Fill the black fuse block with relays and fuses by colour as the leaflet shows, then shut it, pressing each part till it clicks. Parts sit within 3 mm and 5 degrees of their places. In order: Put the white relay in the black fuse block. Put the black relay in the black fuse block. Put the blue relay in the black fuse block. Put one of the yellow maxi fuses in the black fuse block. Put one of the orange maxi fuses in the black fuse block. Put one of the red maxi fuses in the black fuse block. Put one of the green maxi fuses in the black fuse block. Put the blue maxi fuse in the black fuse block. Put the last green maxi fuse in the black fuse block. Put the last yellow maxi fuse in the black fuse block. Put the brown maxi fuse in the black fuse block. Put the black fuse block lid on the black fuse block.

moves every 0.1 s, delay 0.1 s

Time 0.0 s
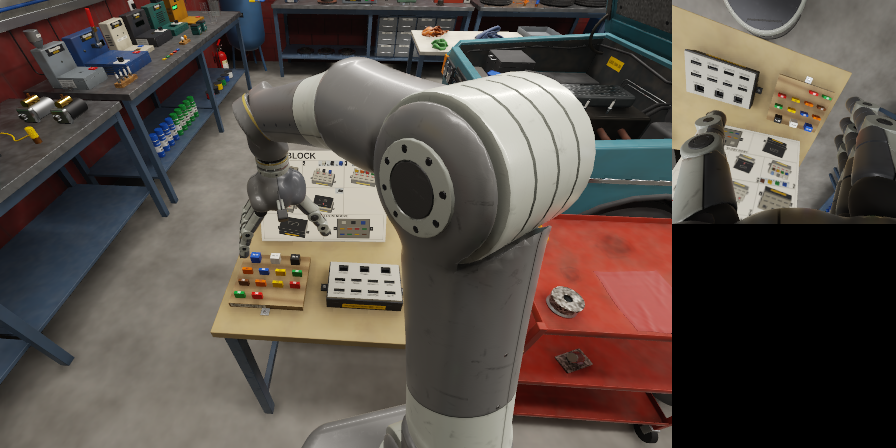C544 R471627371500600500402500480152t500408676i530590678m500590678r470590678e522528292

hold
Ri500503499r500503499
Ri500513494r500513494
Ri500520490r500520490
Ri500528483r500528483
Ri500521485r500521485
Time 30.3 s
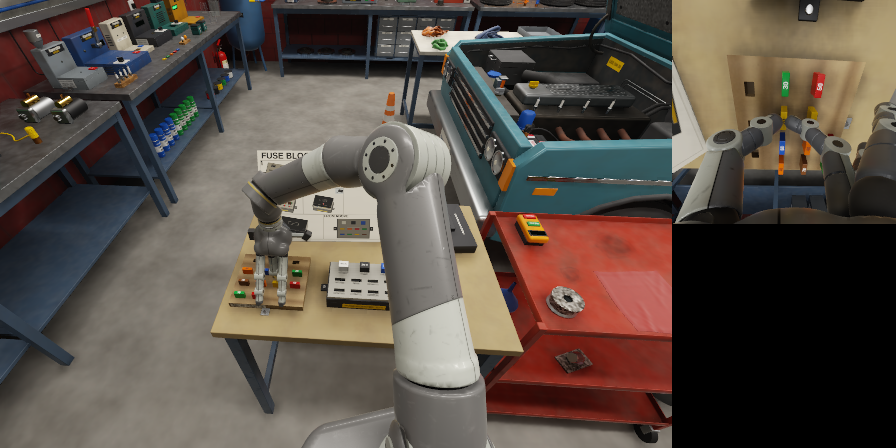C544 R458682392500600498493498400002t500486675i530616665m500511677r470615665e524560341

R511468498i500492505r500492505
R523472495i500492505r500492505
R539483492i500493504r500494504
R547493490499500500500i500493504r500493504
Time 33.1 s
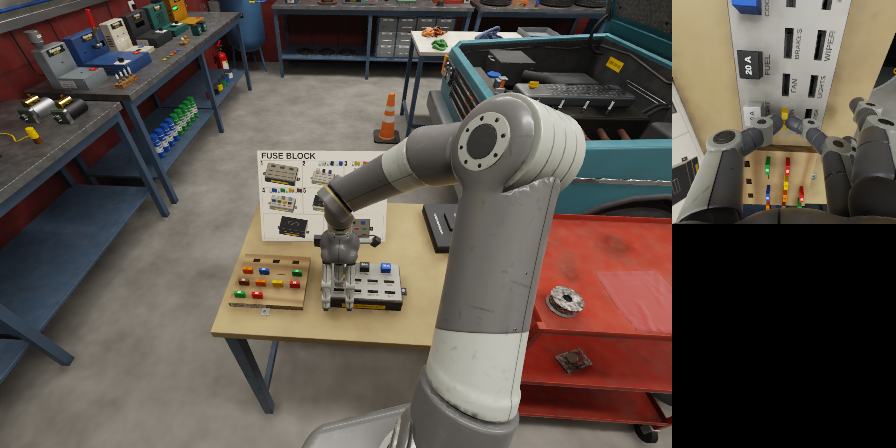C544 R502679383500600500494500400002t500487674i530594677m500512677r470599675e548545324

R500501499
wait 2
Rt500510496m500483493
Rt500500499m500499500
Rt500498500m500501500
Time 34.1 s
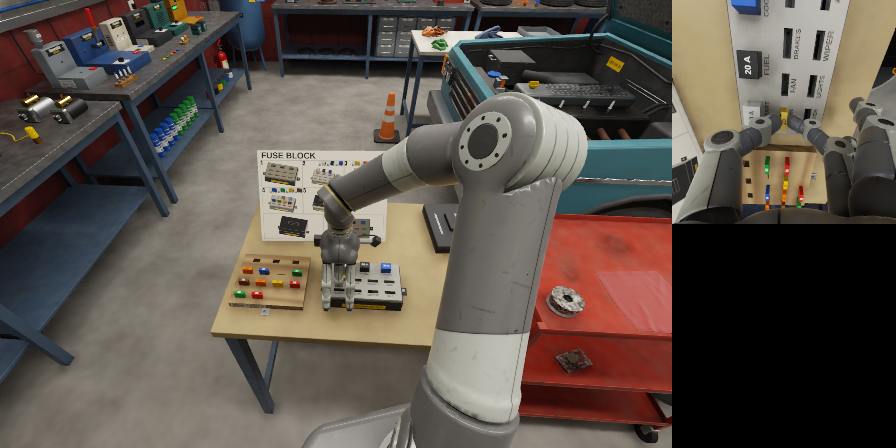C544 R503679382501600500494500400006t500485674i530594677m500514677r470599675e548545323

R500484500t500497501m500500499
R492478500
R477482500t500498501i500515492m500502500r500513492
R460491501t500498501i500522487m500503501r500519488
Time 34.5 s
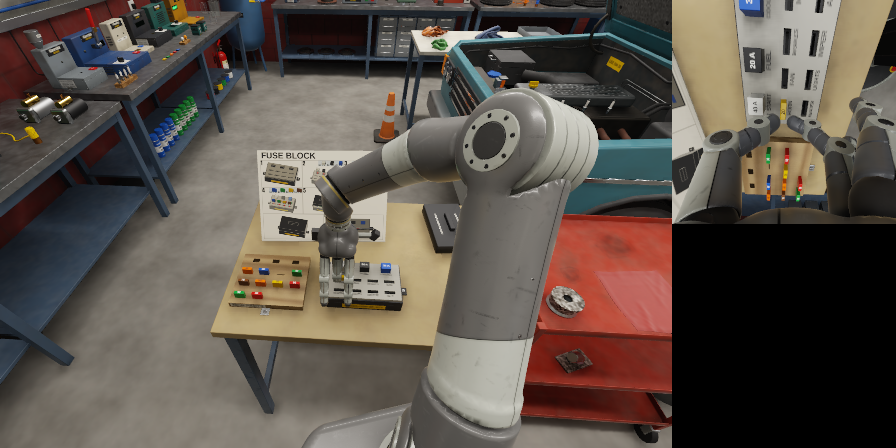C544 R500672382500600500494500400008t500483674i530595677m500514677r470599675e547542320

R450498501t500498501i500523486m500503501r500520486
R445501500t500498501i500516489r500514490
R444501500i500510492r500508493
R443501500499500501500m500501501r500505496
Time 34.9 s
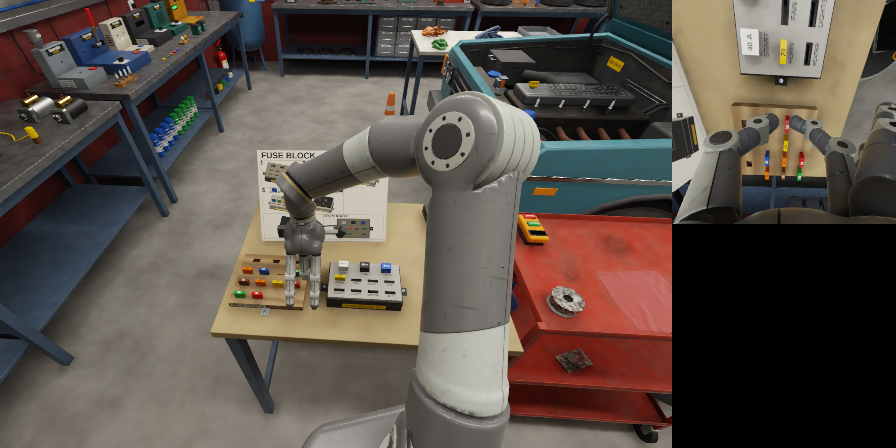C544 R478671382501600499494499400013t500481675i530621661m500517677r470621660e538545326

R444501500i500503497
R447503500i500504497
R451506500i500504496
R462514500i500502498
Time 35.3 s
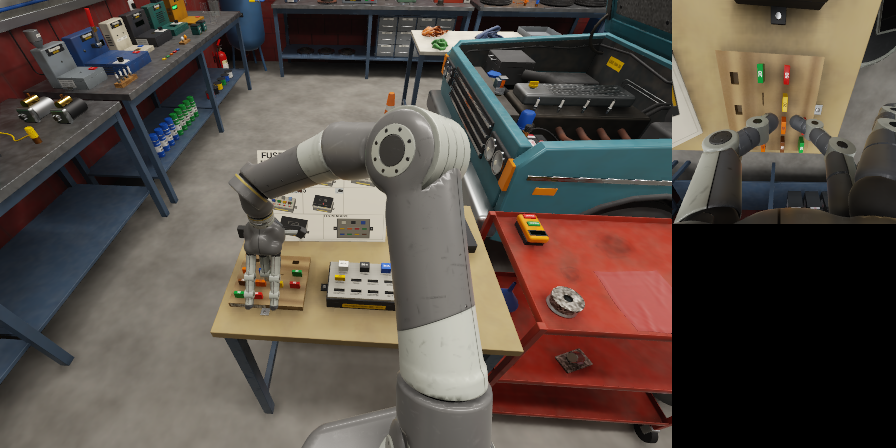C544 R454672382500600498493498400014t500480676i530623658m500518678r470625657e525552333

R479524500i500501499
R493526500
R499521501
R501513500r500500499
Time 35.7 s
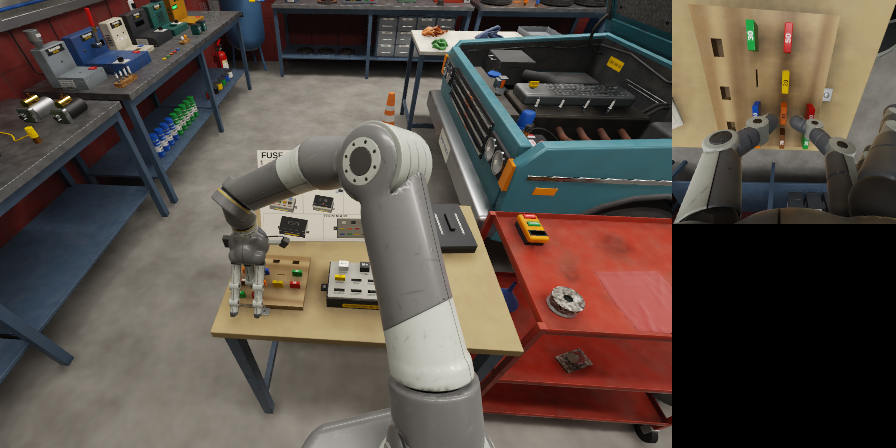C544 R445681382500600498494498400014t500480676i530625657m500518678r470624657e516559339

R501506500
R500501500r500501499
Rr500503497
Rr500503497
Rt500504500m500494500r500504497
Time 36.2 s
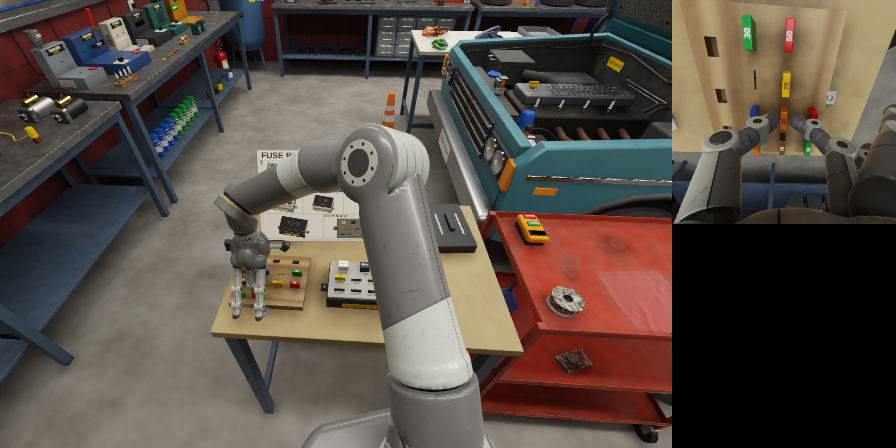C544 R445684382500600498494498400014t500480676i530625657m500518678r470621660e516561340

hold
Rt500505500m500494499
Rt500505500m500494499
Rt500503499i500499501m500493497
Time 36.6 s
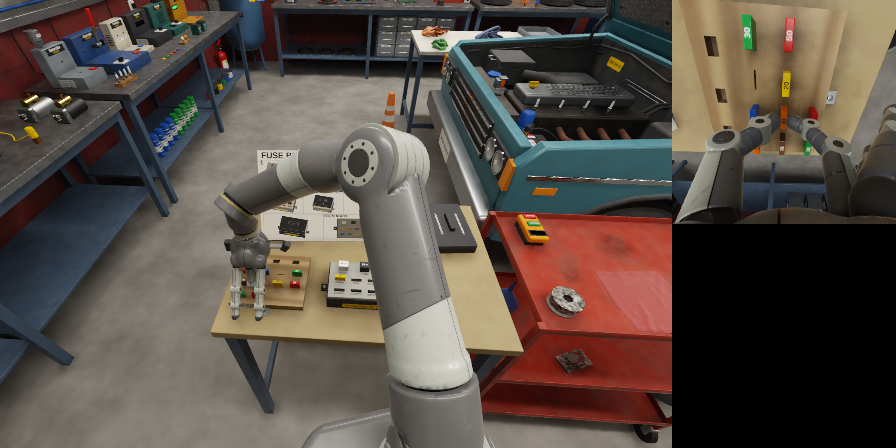C544 R445684382500600499494499400006t500484676i530625657m500513678r470624657e516561340

Rt500511495i500494505m500480491r500494505
Rt500519490i500493506m500469483r500493506
Rt500521489i500492506m500467481r500493506
R500495500t500521489i500492506m500467481r500492506
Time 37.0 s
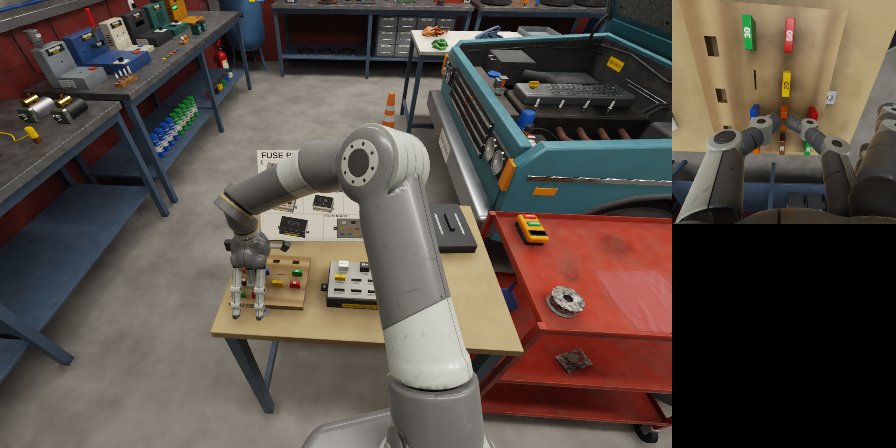C544 R445684382500600499494499400002t500485675i530619662m500511678r470619661e516561340

R500486500t500521490i500492506r500492506
R503475500i500492505r500492506
R508464500i500492505r500492505e513484489
R520464500i500492505r500492505
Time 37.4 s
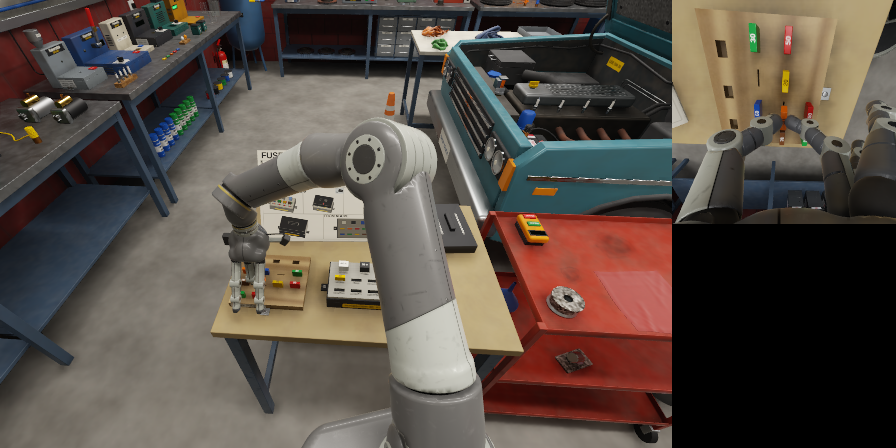C544 R446676382500600499494499400002t500486675i530609669m500511678r470610668e517558338

R538476500499500500500i500492505m500467482r500493504
R551489499i500492505r500493504
R555497499
R555500499
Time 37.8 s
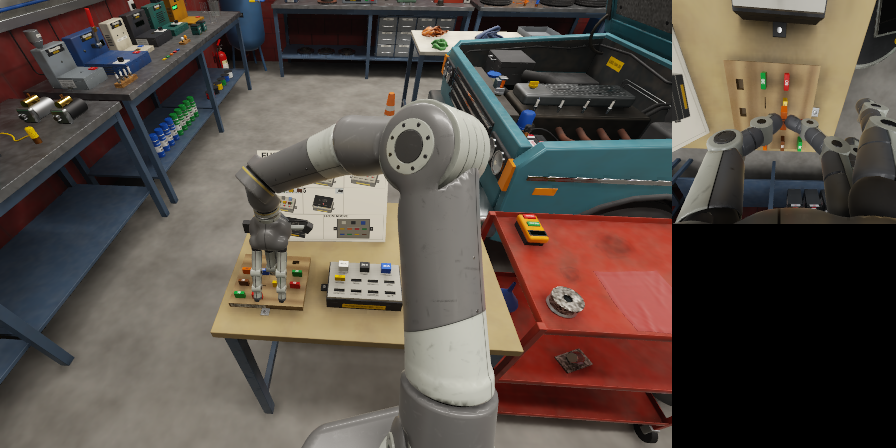C544 R466667382499600499494498400002t500486675i530599675m500511678r470601674e532547328

R555500499r500497501
R555500499498501499500
R555500500
R554500500r500497501
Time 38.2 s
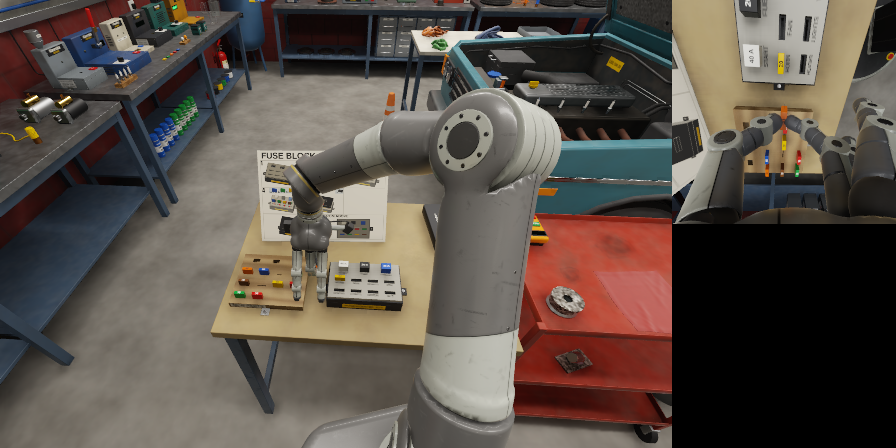C544 R491667382500600497493497400002t500486675i530598675m500511678r470598675e544542321

R554500499
R547501499
R536505499499500500500
R523509500
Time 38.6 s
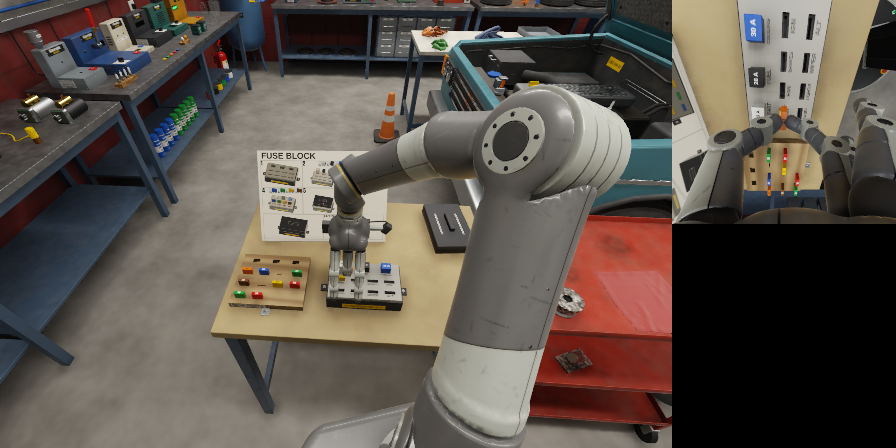C544 R509667382499600497493497400002t500486675i530598675m500511678r470595676e550540316

R512514501
R505513500
R501507499
hold
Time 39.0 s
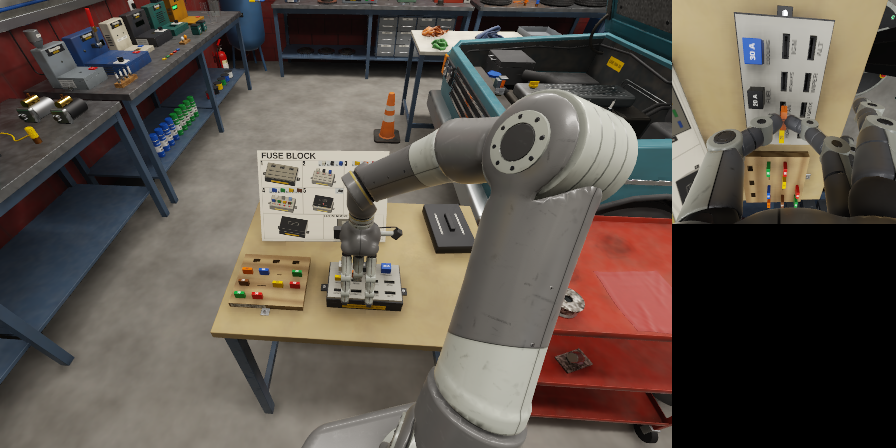C544 R515672381499600496493496400002t500486675i530598675m500511678r470595676e553542317

hold
hold
R500502500503500499500
R499504500505500499500
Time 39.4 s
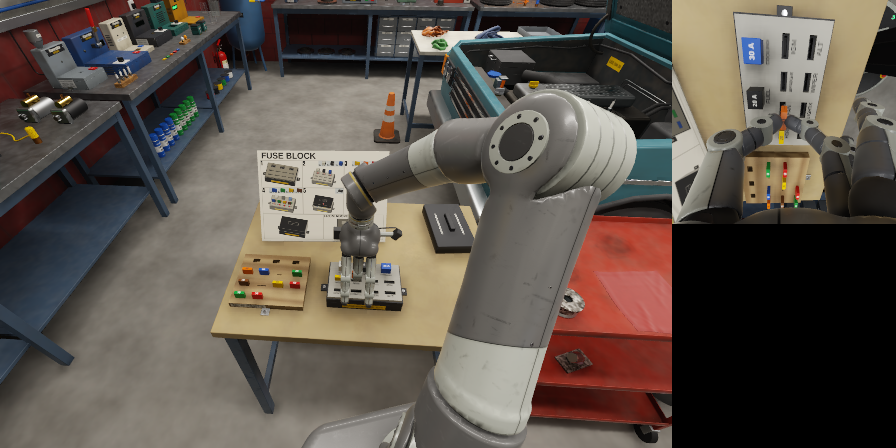C544 R515673382500600497493497400002t500486675i530598675m500511678r470595676e553542317

R499505499
R500506500
R501508500
R500508500
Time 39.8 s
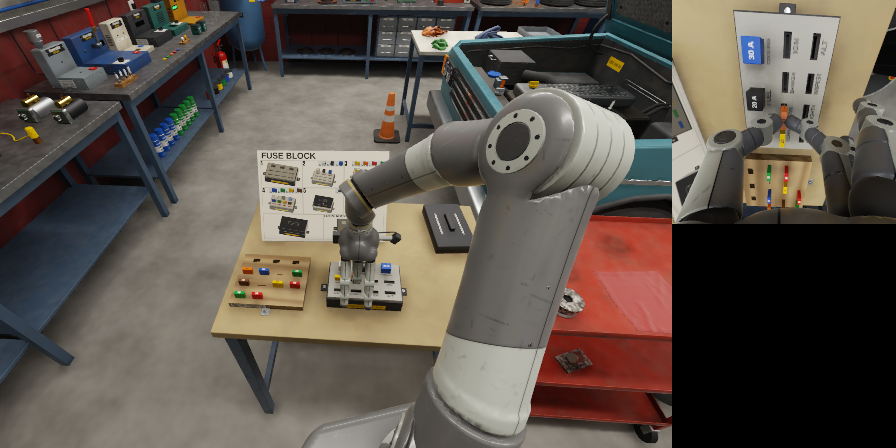C544 R514675382501600501493501400002t500486675i530598675m500511678r470595676e552541316

R500508500501500500500
R500509500
R500512500
R500514500
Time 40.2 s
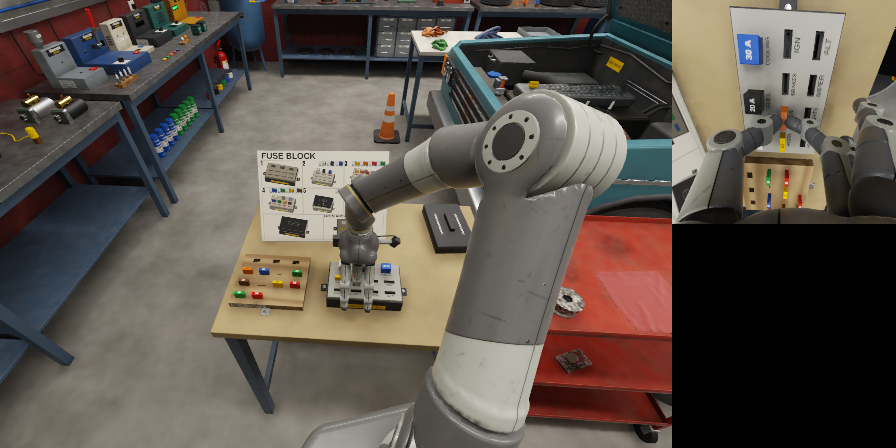C544 R514678382501600502493502400002t500486675i530598675m500511677r470595676e552542319

hold
hold
R500505500
R500501500
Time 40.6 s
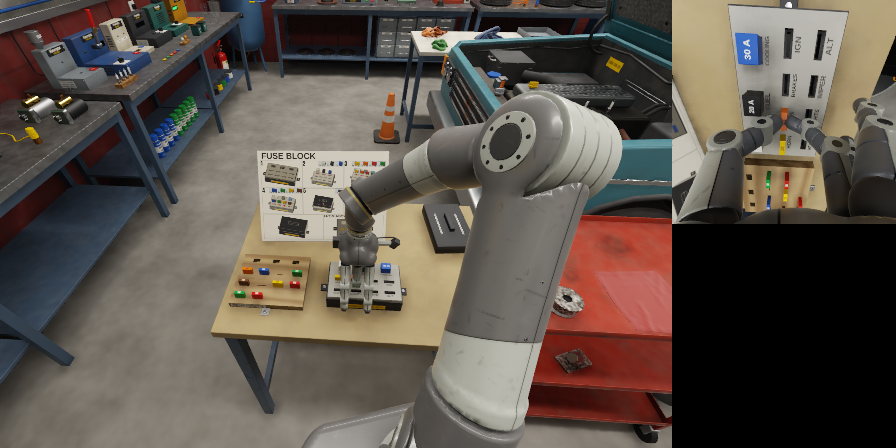C544 R514679382501600502493502400002t500486675i530598675m500511677r470595676e552543320

R500501500
R500501500
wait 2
Rt500511495m500482492
Rt500499500m500499500
Rt500498500m500501500
Rt500498500m500502500
Rt500497500m500503500
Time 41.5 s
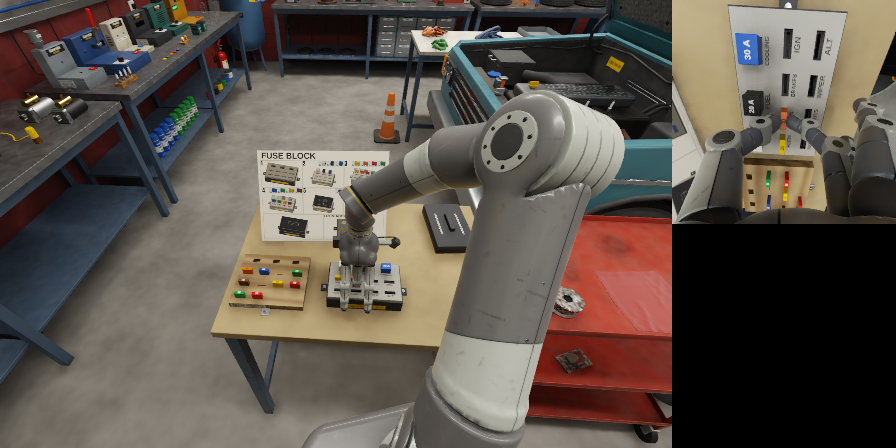C544 R514679382501600501493501400005t500484675i530598675m500513678r470595676e552542319

hold
Rt500498500
Ri500510494m500503500r500511494
R500494500i500514491m500502500r500515492
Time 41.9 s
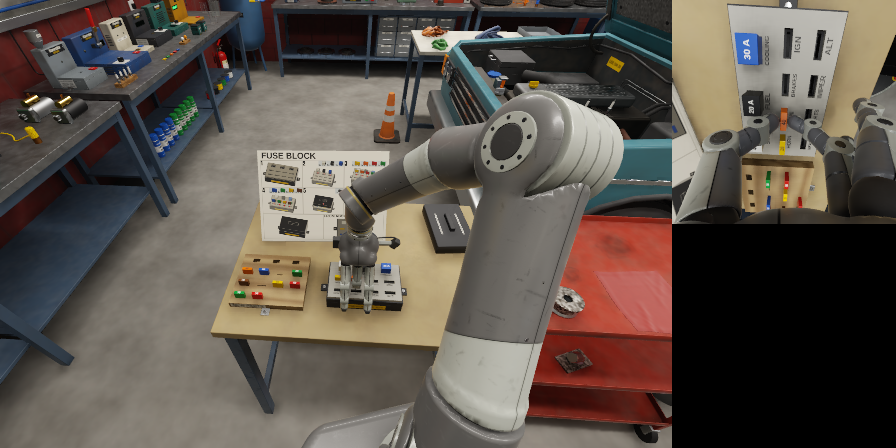C544 R514679382501600501493501400011t500481675i530598675m500516678r470595676e552543319

R500482500i500513492
R491478500i500512492m500501500r500512492
R476483499499500500500i500511492r500512491
R461492500t500499501i500510492r500512492
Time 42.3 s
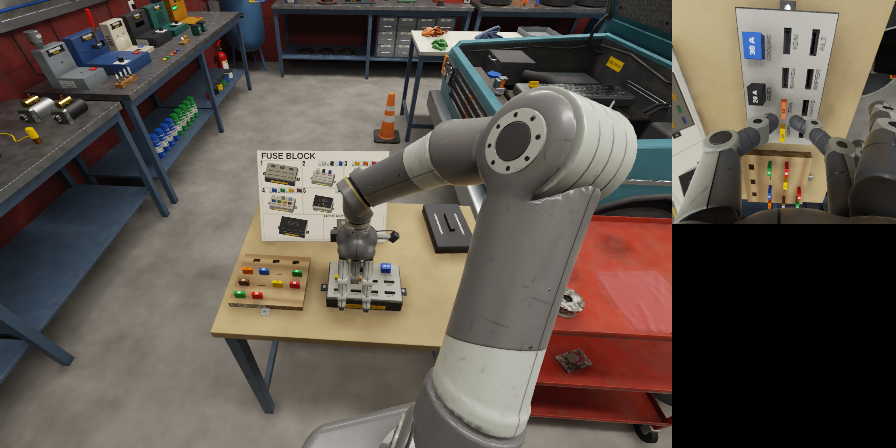C544 R509671382500600501493501400013t500481675i530616664m500518678r470614665e550540316

R450498500499500500500i500507494r500508494
R446501499499500500500i500505496r500505496
R445502499499500501500r500503497
R447503499499500501500
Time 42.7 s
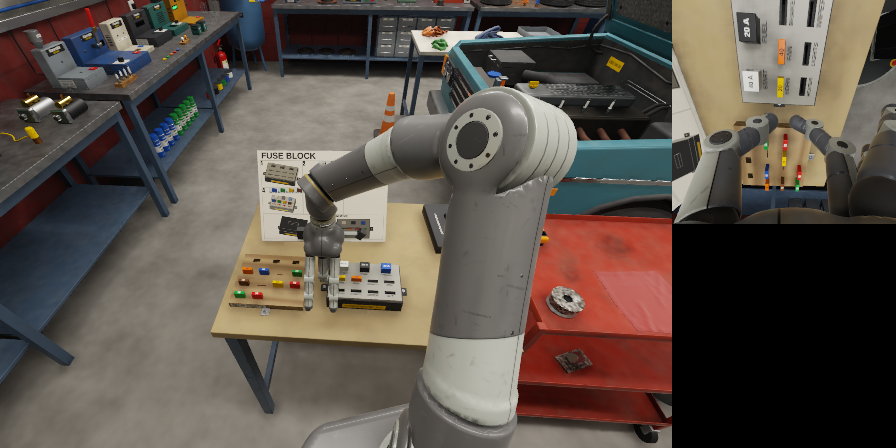C544 R490671381501600500493500400015t500480676i530624657m500518678r470623659e543542321

R452507499
R464515500
R480524500
R493526500500500501500
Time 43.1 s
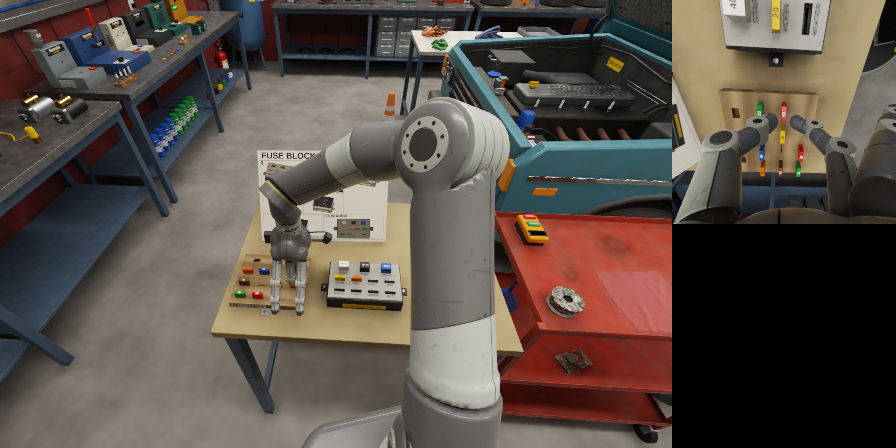C544 R471676381501600499493499400015t500480676i530625657m500518678r470624657e533548330

R499521500
R500513499
hold
R501501500
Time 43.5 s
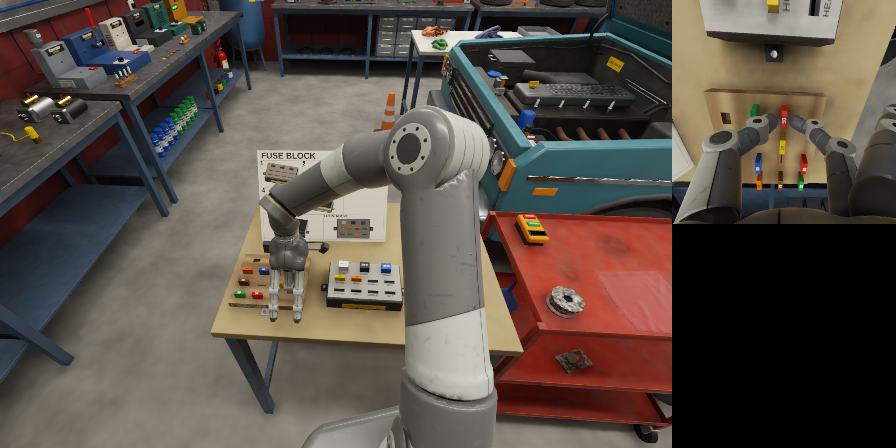C544 R470684381500600498493498400015t500480676i530624657m500518678r470624657e531553334

hold
hold
Rt500506500m500495500
hold
Rt500506500m500495500
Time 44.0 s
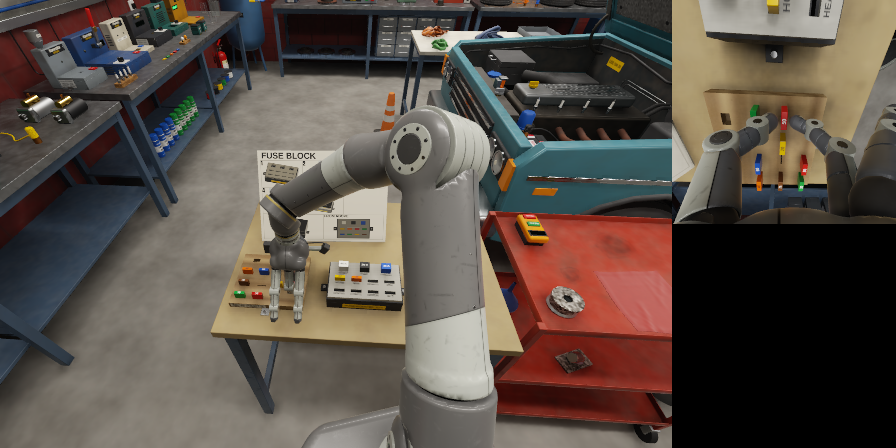C544 R470684381500600498493498400013t500481676i530624657m500517678r470624657e531553335

Rt500506500m500495500
Rt500505498m500492497r500499501
Rt500512494i500497503m500480490r500496504
Rt500520489i500493506m500468482r500493506
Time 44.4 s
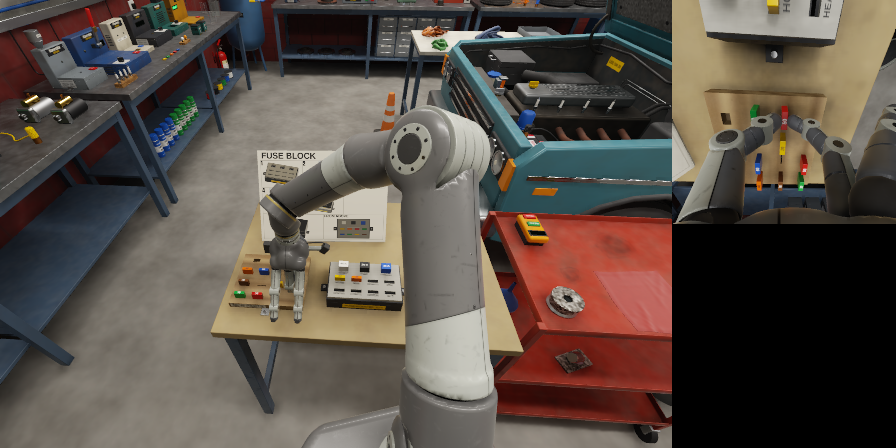C544 R470684381500600498493498400005t500486677i530624657m500514679r470624657e531553335

Rt500521488i500491508m500467481r500492506
R500495500t500522489i500492506m500467481r500492506
R500487500t500521490i500492506r500492506
R502475500i500494504r500492505
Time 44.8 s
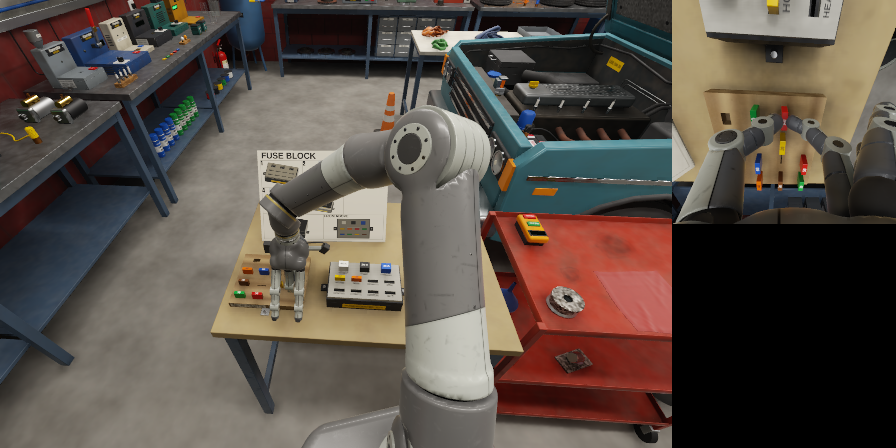C544 R470683381500600498493498400002t500487675i530613667m500513678r470615665e531552333

R506464500i500498502r500492505
R519465500r500492505
R537476500499500500500r500492505e523486480
R549488500i500499500r500492505e527489482
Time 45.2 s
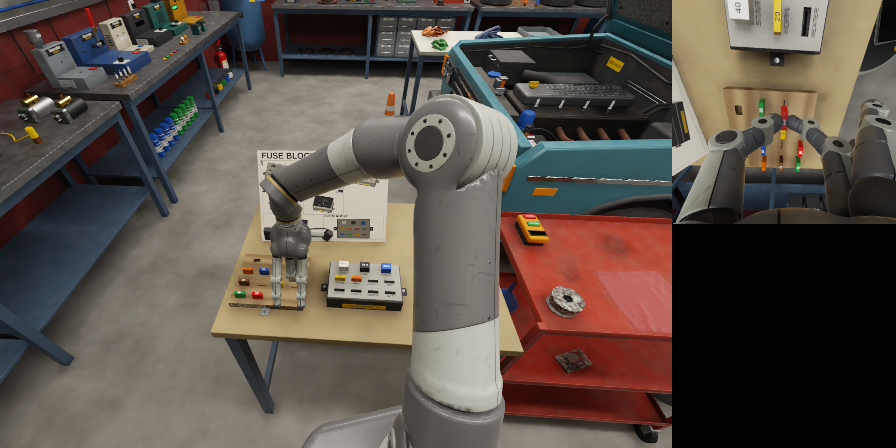C544 R474670381500600499493499400002t500487675i530607671m500512678r470606670e535546327

R554496500i500497502r500492504
R553500499499500500500i500496502r500494503
R554501500i500496502
R554500500499500499500
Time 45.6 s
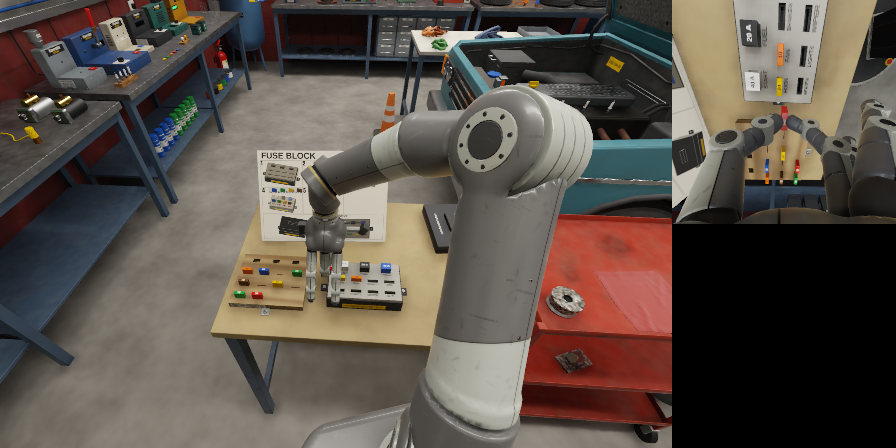C544 R497667381499600498493498400002t500487675i530605672m500512678r470597675e546541318

R553500500i500496502r500498501
R546502500499500499500
R536505500i500496502r500499500
R523509500499500500500
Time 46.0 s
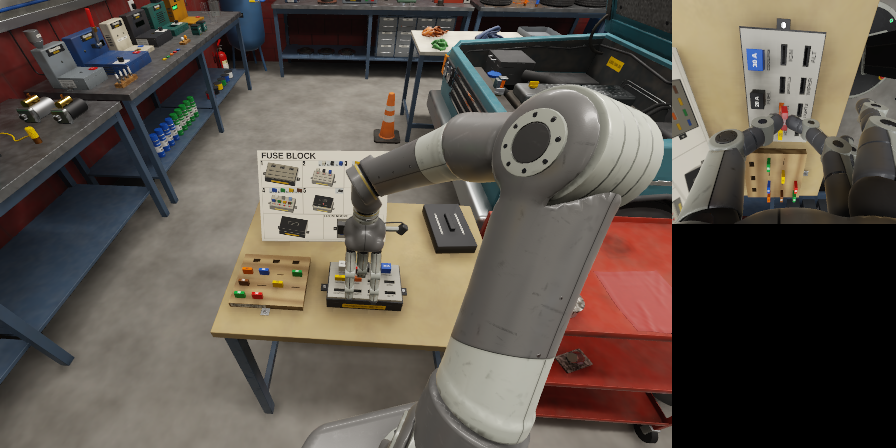C544 R521667381500600497493497400002t500487675i530600674m500512678r470595676e555539312

R512513500
R505513500i500498501
hold
hold
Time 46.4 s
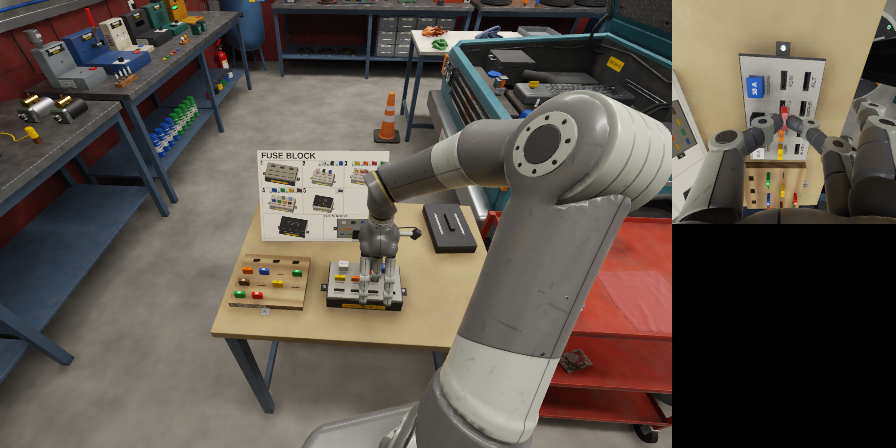C544 R526672381499600496494496400002t500487675i530598675m500512678r470594676e558541313

hold
hold
R499503500
R499506500
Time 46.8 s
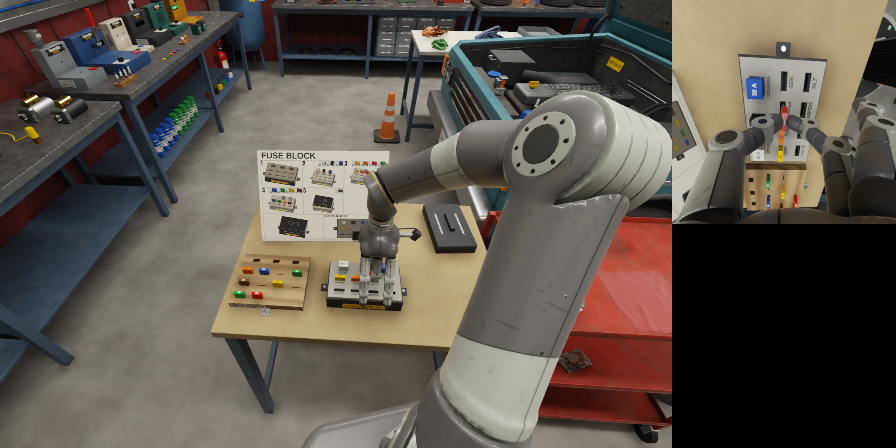C544 R526672381500600496494496400002t500487675i530597676m500512678r470594676e558541313

R499507501
R500506501
R500506500
R500507500
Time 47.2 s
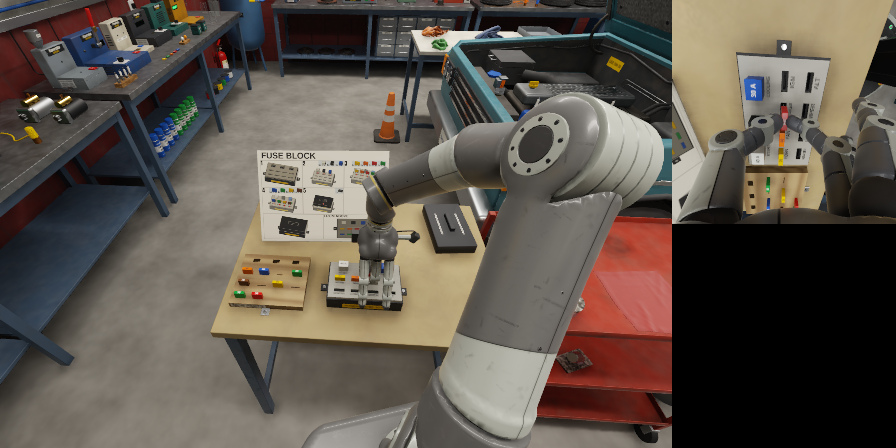C544 R526675381500600496494496400002t500487675i530597676m500512678r470594676e558542316

R501509500
R500510500
R500512500
R500514500
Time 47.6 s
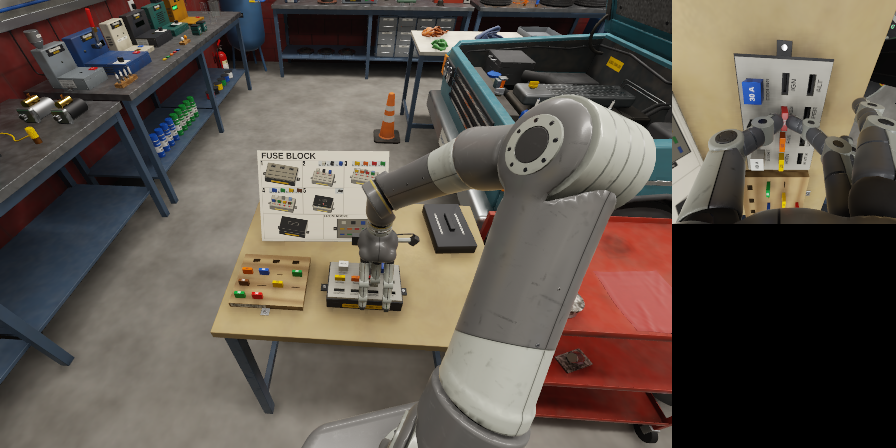C544 R526678381500600496493496400002t500487675i530597676m500512677r470594676e558543317

R499512500
hold
R499505499
R499501499500500500500
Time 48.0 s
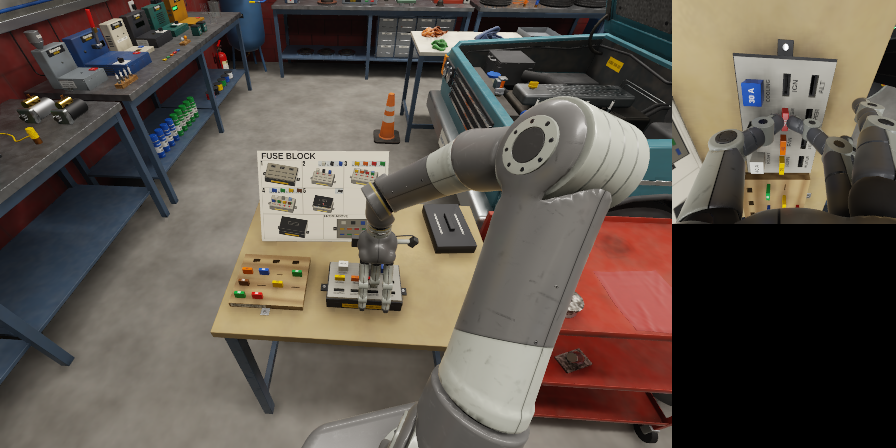C544 R526679382500600497493497400002t500488675i530597676m500513677r470594676e558544318

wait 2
Rt500516493i500499500m500474488
Rt500505498m500491497
Rt500499500i500501500m500501500
Rt500498500i500501500m500502500
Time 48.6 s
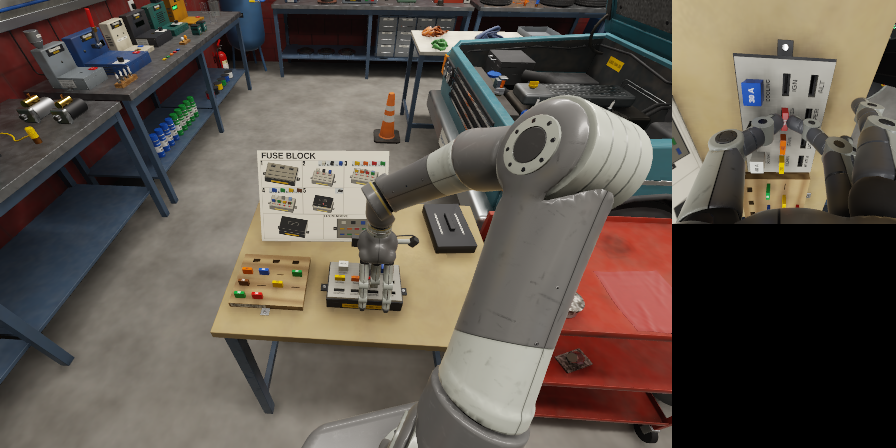C544 R526679381500600497493497400003t500487675i530596676m500513677r470594676e558543318

Rt500497500m500503500
hold
hold
R500500500t500497500m500499499
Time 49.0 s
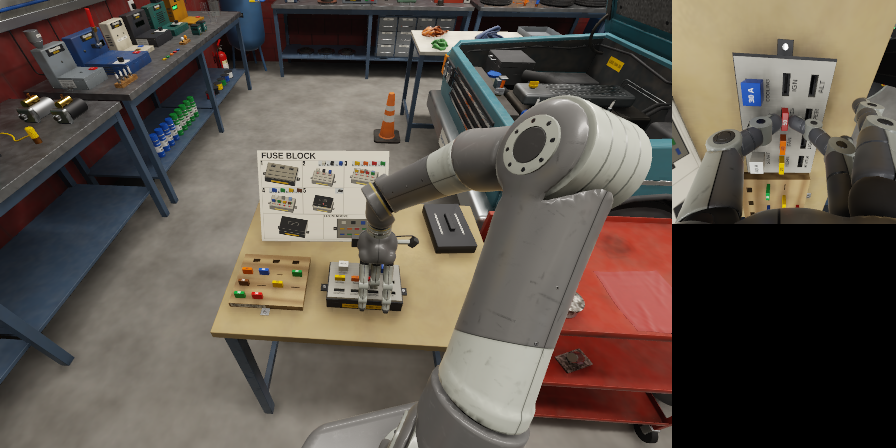C544 R526679381500600497493497400008t500485675i530597676m500516677r470594676e558544318

R500498500
R499489500m500499500
R497479501
R485479503t500498501i500511494m500501501r500513494
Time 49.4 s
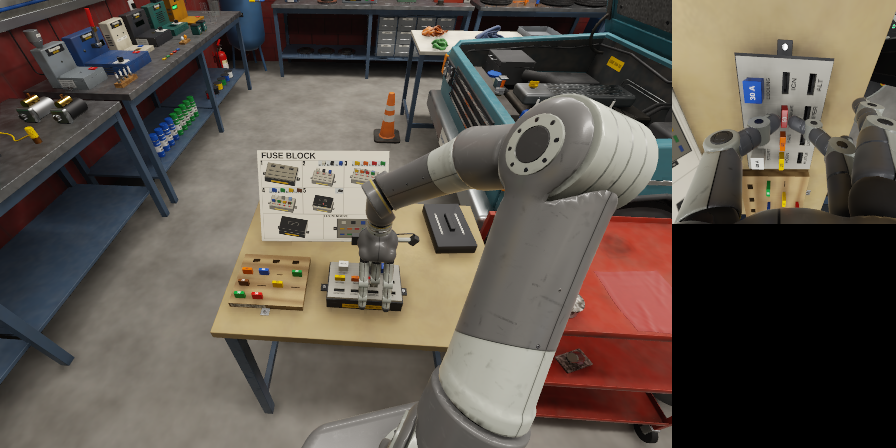C544 R526676381500600497493497400010t500483675i530597676m500516677r470594676e558543316

R471486505t500498501i500519488r500520489
R457495508t500498501i500520487m500502501r500520488
R449500510i500516488r500515489
R446501510501500500500i500510492r500512491
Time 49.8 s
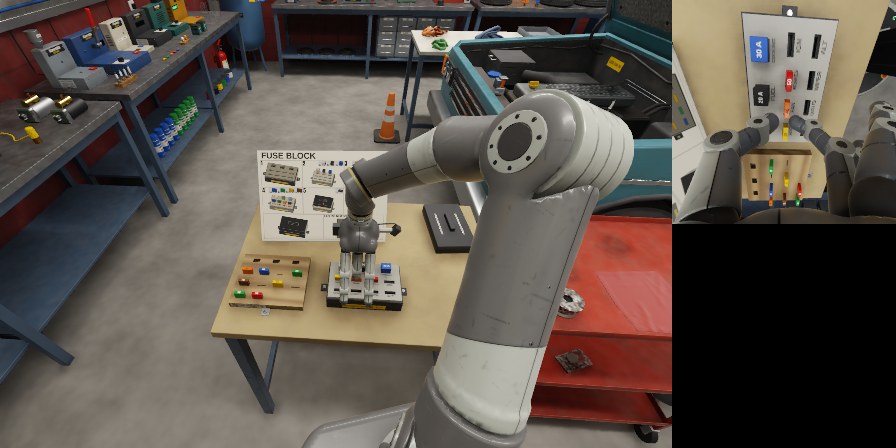C544 R508671384500600496493496400013t500481676i530618663m500517678r470616664e551543320

R445501510t500499500i500506495
R445501510i500503497r500505496
R447502510
R451505509i500501499
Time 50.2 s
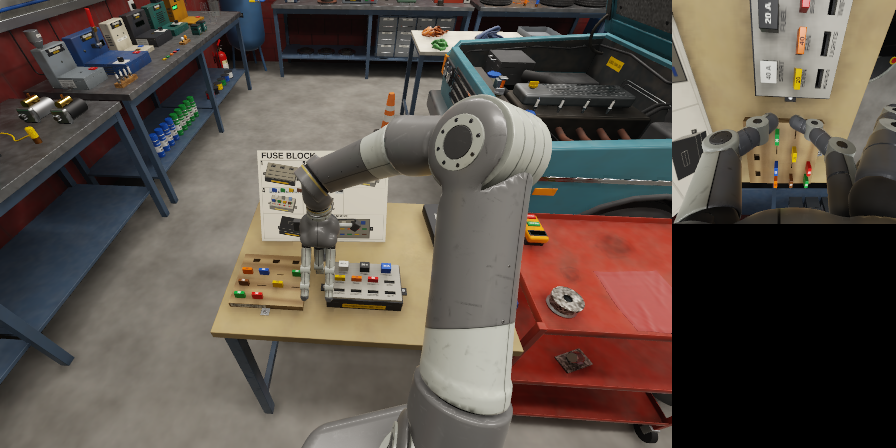C544 R484671389500600497493497400014t500480676i530622660m500518678r470624658e539548329

R457509508i500504496
R473519505
R488526502
R497524501i500504496
